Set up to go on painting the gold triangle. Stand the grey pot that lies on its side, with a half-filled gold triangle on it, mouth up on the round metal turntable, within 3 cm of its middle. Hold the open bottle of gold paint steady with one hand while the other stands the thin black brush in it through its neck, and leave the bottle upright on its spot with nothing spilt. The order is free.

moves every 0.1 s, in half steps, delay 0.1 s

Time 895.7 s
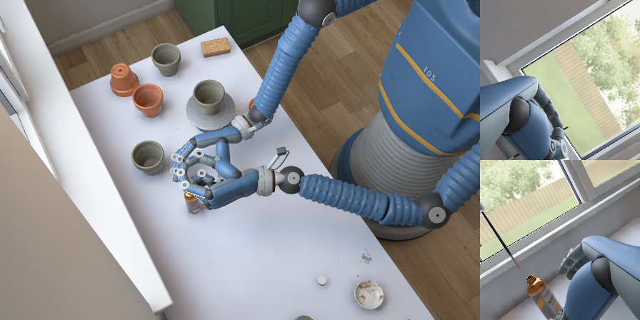C562 R463883434472542414404484524112t527506698i537644699m507644699r478645694e556772519 L458821419416495555554504584000t530434675i534414678m511428601r482431591e638844393

hold
R503496503
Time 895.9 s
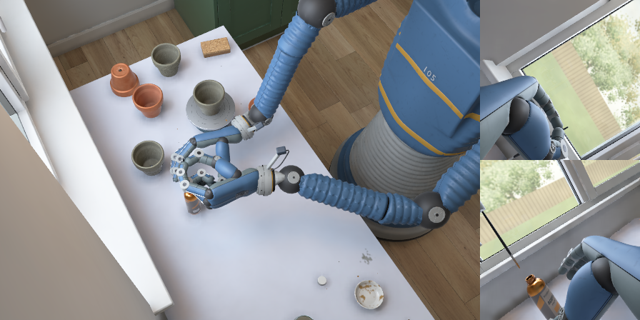C562 R463883434472542414404484524112t527506698i537644699m507644699r478645694e556772519 L458821419416494554554504584000t530434675i534414678m511428601r482431591e638844393

L504494501
hold
hold
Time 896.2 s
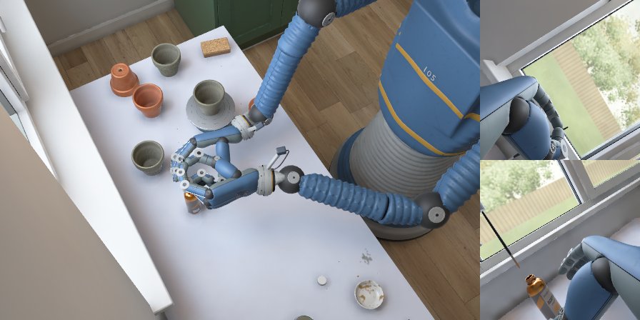C562 R463883434472542414404484524112t527506698i537644699m507644699r478645694e556772519 L458821419416494554554504584000t530434675i534414678m511428601r482431591e638844393

hold
R497502489t500503500i500494500m500496500r500496500 L502498500
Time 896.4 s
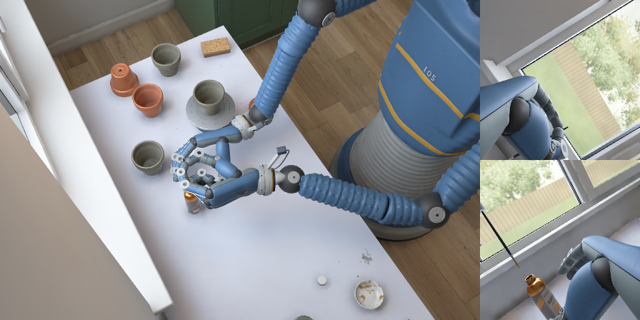C562 R463883434472542414404484524112t527506698i537644699m507644699r478645694e556772519 L458821419416494554554504584000t530434675i534414678m511428601r482431591e638844393

R494508476t500511500i500486500m500488500r500488500 L501500502502500500500
R487518455t500511500i500486500m500488500r500488500e506558477 L501504502
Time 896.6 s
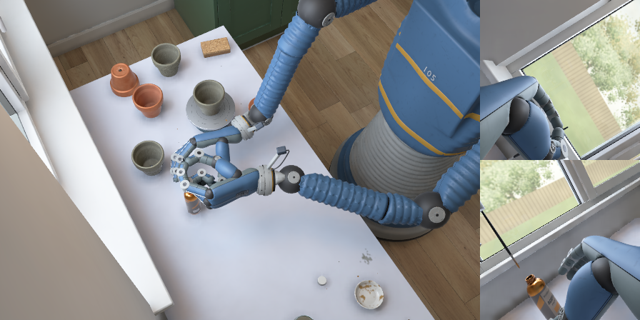C562 R462884433472542414404484524108t527507698i537641699m507642699r478643694e556772519 L458821419416494554554504584000t530434675i534414678m511428601r482431591e638844393

R483522444t500511500i500487500m500488500r500488500 L501508502504500501500
R484522442t500510500i500488500m500488500r500488500 L503510503504500501500
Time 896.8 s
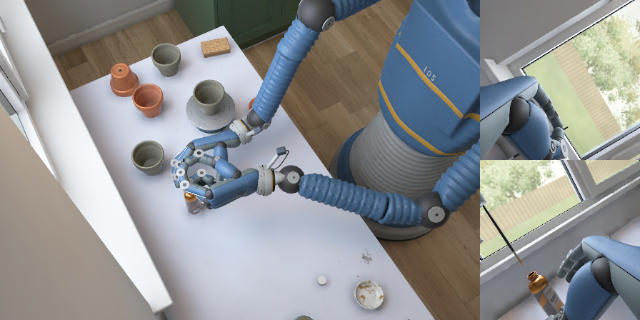C562 R461886429472542414404485523090t527515698i537630699m507633699r478633694e556775518 L458822419416494554554503584000t530434675i534414678m511428601r482431591e638845394

R488516449t500509500i500488500m500488500r500488500 L503512503504500501500
R493508463t500509500i500489500m500488500r500488500 L503508503504500501500
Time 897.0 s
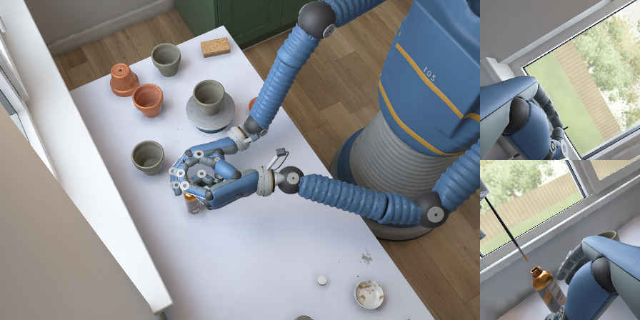C562 R459888424473542413404485523076t527521698i537623699m507625699r478626694e557780516 L458824419416493554554502584000t530434675i534414678m511428601r482431591e638846394

R496502476t500509500i500489500m500488500r500488500 L503504503
R499500489t500510500i500489500m500488500r500488500
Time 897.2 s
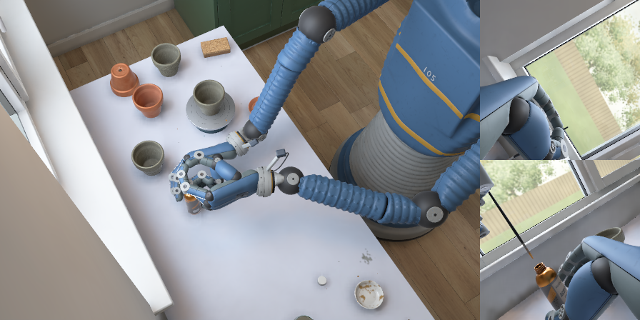C562 R458889421473542413404485523064t527527698i536616699m507618699r478618694e557784514 L458825419416492554554501584000t530434675i534414678m511428601r482431591e638847395

Rt500510500i500489500m500488500r500488500
Rt500511500i500496500m500495500r500495500
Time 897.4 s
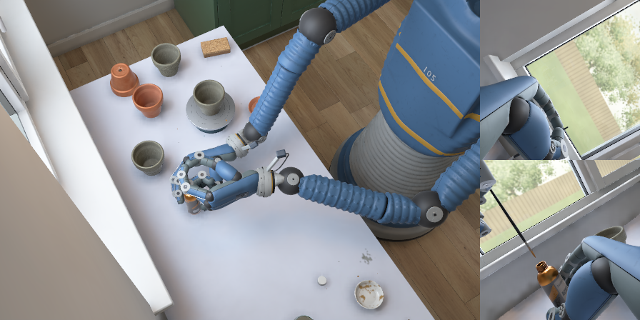C562 R458890420472542414404484523050t527533698i536608699m507610699r478610694e558785514 L458825419416492554554501584000t530434675i534414678m511428601r482431591e638848396

Rt500511500i500496500m500495500r500495500
Rt500500499i500499500m499500500r500495500
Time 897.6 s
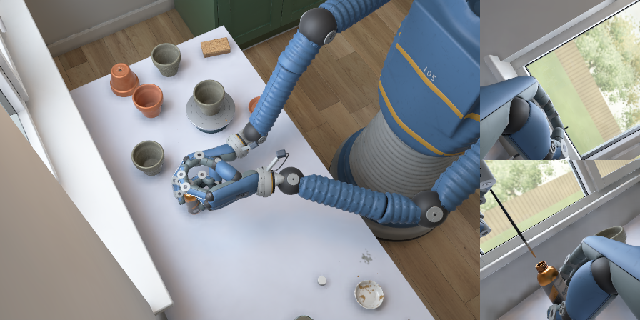C562 R458890420472542414404484523042t527538698i536606700m507606699r478606694e558785513 L458825419416492554554501584000t530434675i534414678m511428601r482431591e638848396

Rt500502498i500495499m500499499
Rt500506498i500493498m500498499
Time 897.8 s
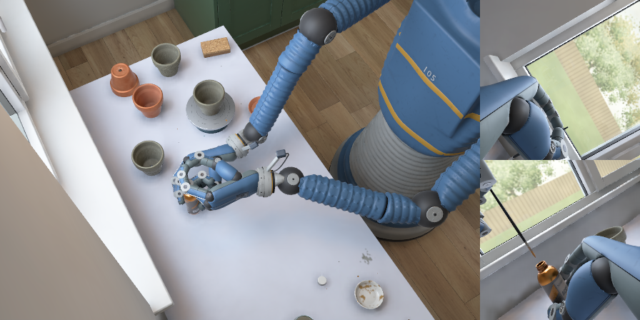C562 R458890420472542414404484524042t527538698i536606700m507605700r478603694e558785513 L458825419416492554554501584000t530434675i534414678m511428601r482431591e638848396

R502496500t501509498
Rt501510499i500494499m500497500r500498500
Ri500494499
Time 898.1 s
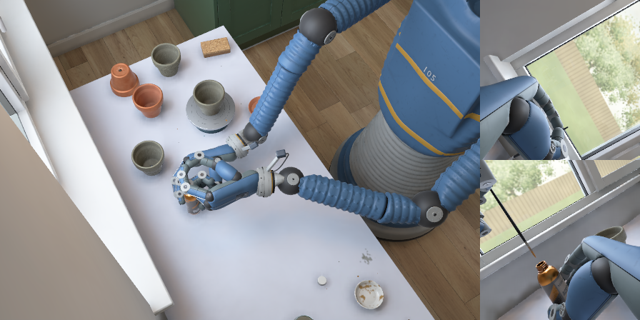C562 R458890419472542414404484524040t527538697i537604699m507604699r478601694e558785513 L458825419416492554554501584000t530434675i534414678m511428601r482431591e638848396

Ri500493499
Rt501510498i500492498m500496499r500499500
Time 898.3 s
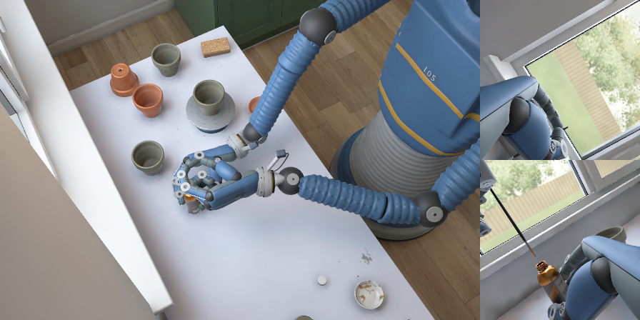C562 R458890419472542414404484524039t527539698i537605700m507604699r478599694e558785513 L458825419416492554554501584000t530434675i534414678m511428601r482431591e638848396

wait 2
Le488482497
Le488470489
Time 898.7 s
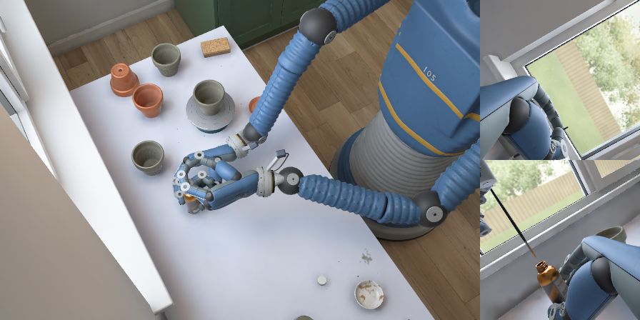C562 R458890419472542414404484524039t527539698i537604700m507604699r478599694e558785513 L458825419416492554554501584000t530434675i534414678m511428601r482431591e638848396

Le488460482
Le488458482
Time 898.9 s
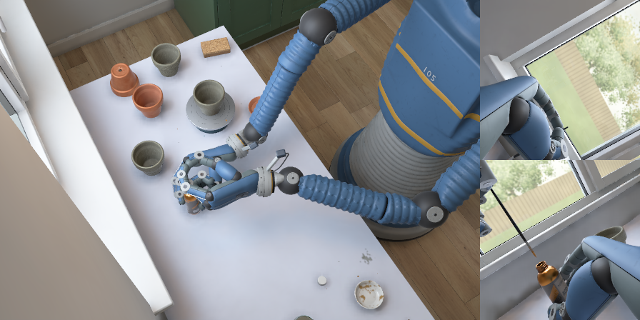C562 R458890419472542414404484524039t527539698i537604700m507603699r478599694e558785513 L458825419416492554554501584000t530434675i534414678m511428601r482431591e638846394

Le487456484
Le487452484
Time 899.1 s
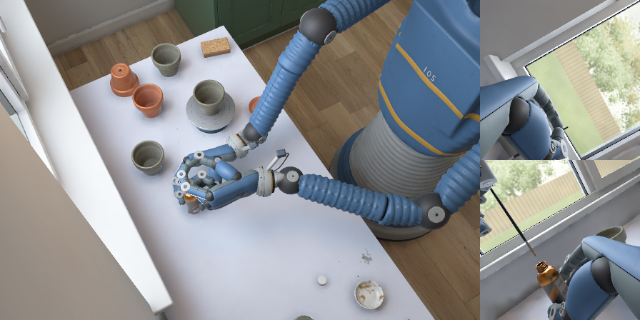C562 R458890419472542414404484524039t527539698i537604700m507603699r478599694e558785513 L458825419416491554554501584000t530434675i534414678m511428601r482431591e638843392

Le485450486
Le485448486
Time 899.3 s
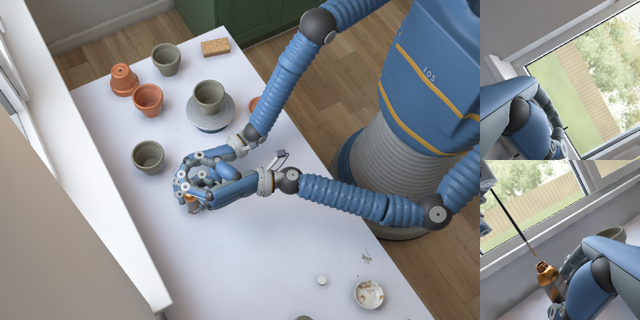C562 R458890419472542414404484524039t527539698i537604700m507603699r478599694e558785513 L458825419416491554554501584000t530434675i534414678m511428601r482431591e638839390

Le485446488
Le482444491
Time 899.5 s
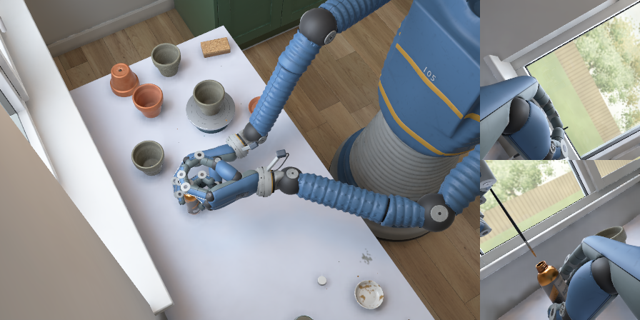C562 R458890419472542414404484524039t527539698i537604700m507603699r478599694e558785513 L458825419416491554554501584000t530434675i534414678m511428601r482431591e637835388

Le481444493
Le478442496
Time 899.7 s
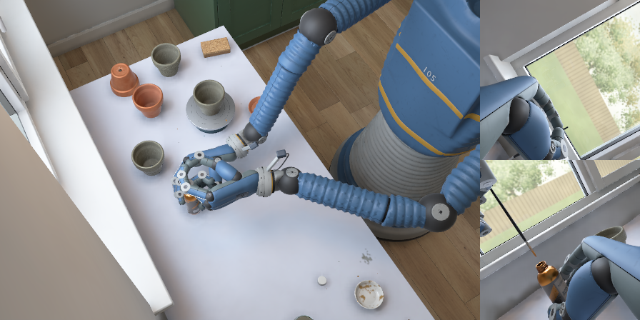C562 R458890419472542414404484524039t527539698i537604700m507603699r478599694e558785513 L458825419416491554554501584000t530434675i534414678m511428601r482431591e637831386

Le480442499
Le481442501
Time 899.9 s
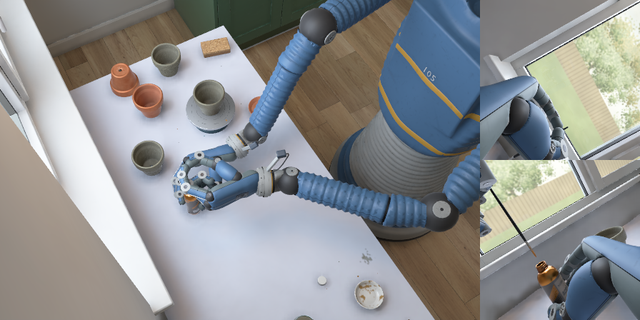C562 R458890419472542414404484524039t527539698i537604700m507603699r478599694e558785513 L458825419416491554554501584000t530434675i534414678m511428601r482431591e636826385

Le478440505
Le475438508
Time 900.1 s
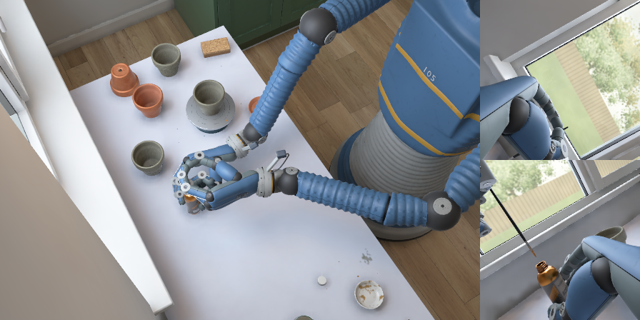C562 R458890419472542414404484524039t527539698i537604700m507603699r478599694e558785513 L458825419416491554554501584000t530434675i534414678m511428601r482431591e635820384

Le474440512
Le473440516
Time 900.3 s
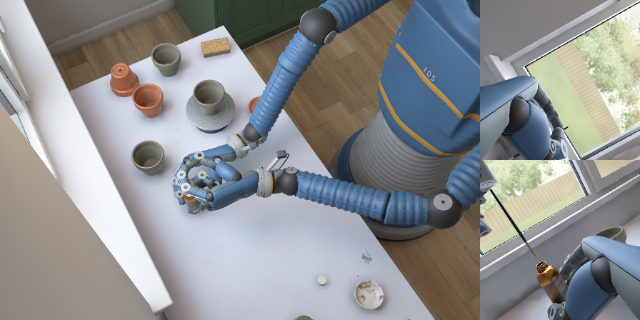C562 R458890419472542414404484524039t527539698i537604700m507603699r478599694e558785513 L458825419416491554554501584000t530434675i534414678m511428601r482431591e634815383

Le475442518
Le476442521
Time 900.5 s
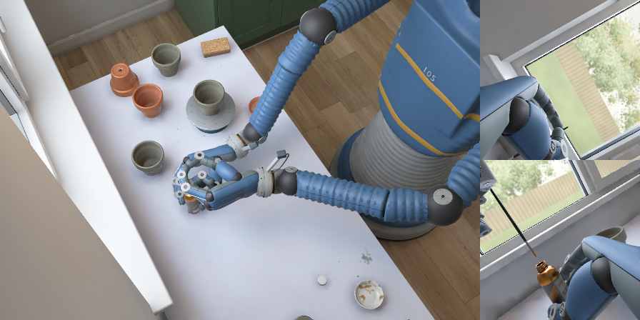C562 R458890419472542414404484524039t527539698i537604700m507603699r478599694e558785513 L458825419416491554554501584000t530434675i534414678m511428601r482431591e633809383

Le471446526
Le470446529
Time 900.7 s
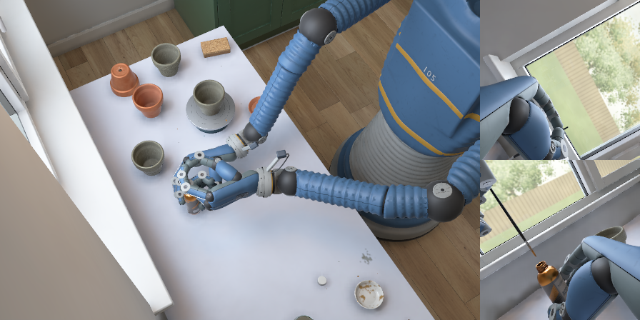C562 R458890419472542414404484524039t527539698i537604700m507603699r478599694e558785513 L458825419416491554554501584000t530434675i534414678m511428601r482431591e631804384

L501498504e474460528
L501500502e479474524
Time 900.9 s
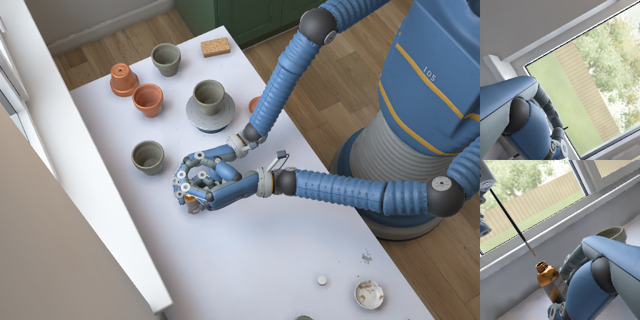C562 R458890419472542414404484524039t527539698i537604700m507603699r478599694e558785513 L458825419416491554554501584000t530434675i534414678m511428601r482431591e630798386

L501506502e482496520
L503514503
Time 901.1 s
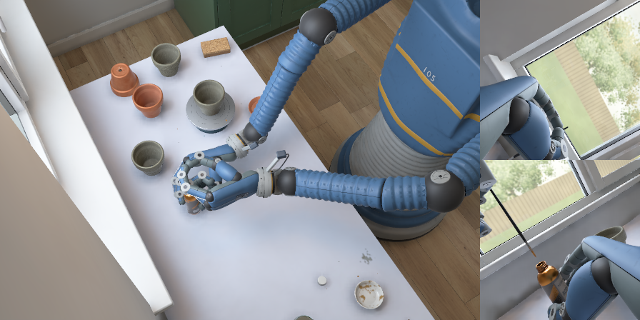C562 R458890419472542414404484524039t527539698i537604700m507603699r478599694e558785513 L458825419416491554554501584000t530434675i534414678m511428601r482431591e628795387

L503520503
L503524503
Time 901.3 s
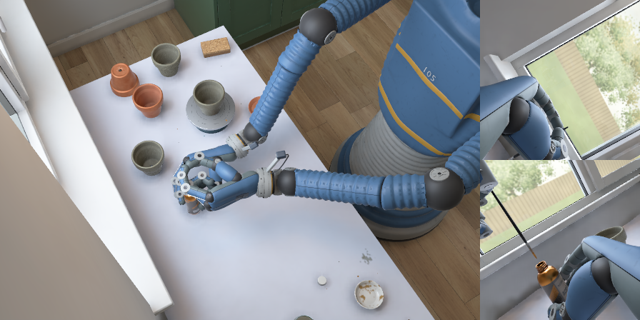C562 R458890419472542414404484524039t527539698i537604700m507603699r478599694e558785513 L458826419416492554554501584000t530434675i534414678m511428601r482431591e628794388

L502530500
L503542503
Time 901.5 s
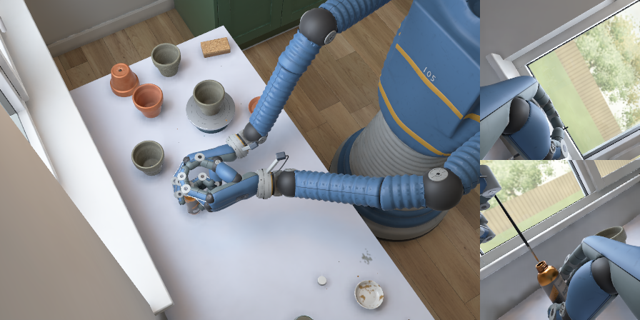C562 R458890419472542414404484524039t527539698i537604700m507603699r478599694e558785513 L458828419416492554554501584000t530434675i534414678m511428601r482431591e628795388

L503558503
L503570503
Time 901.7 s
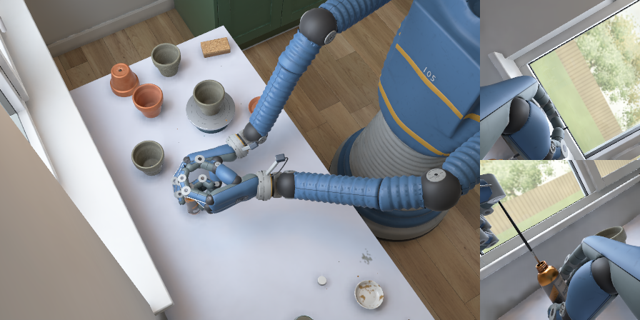C562 R458890419472542414404484524039t527539698i537604700m507603699r478599694e558785513 L458832419416492554554501584000t530434675i534414678m511428601r482431591e627798388

L504580501
L503584503
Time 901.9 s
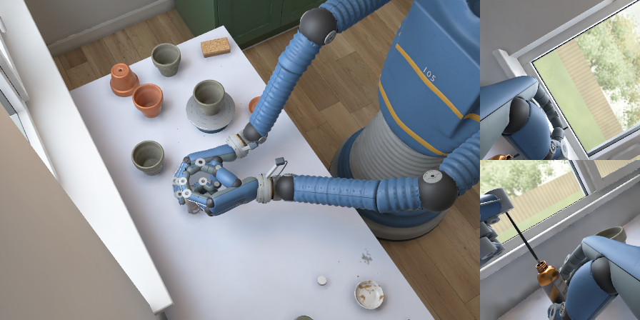C562 R458890419472542414404484524039t527539698i537604700m507603699r478599694e558785513 L458838419416492554555501584000t530434675i534414678m511428601r482431591e626802390

L504586501
L504584501
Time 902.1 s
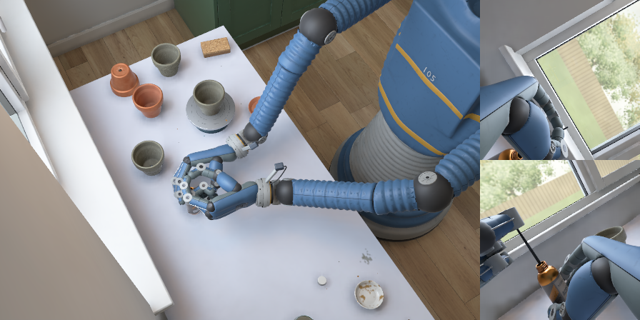C562 R458890419472542414404484524039t527539698i537604700m507603699r478599694e558785513 L458845419417492555555501584000t530434675i534414678m511428601r482431591e626807391

L503574503
L503562503
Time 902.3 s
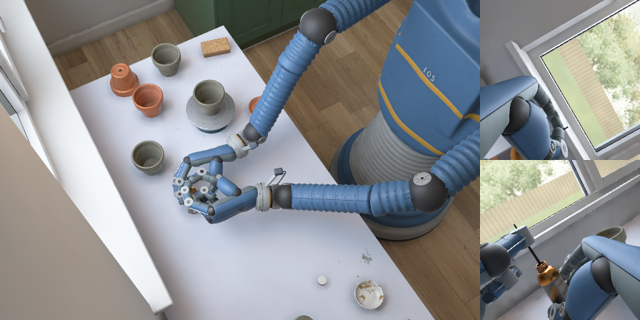C562 R458890419472542414404484524039t527539698i537604700m507603699r478599694e558785513 L458853419417492555555501584000t530434675i534414678m511428601r482431591e625812394

L504546501
L504534501
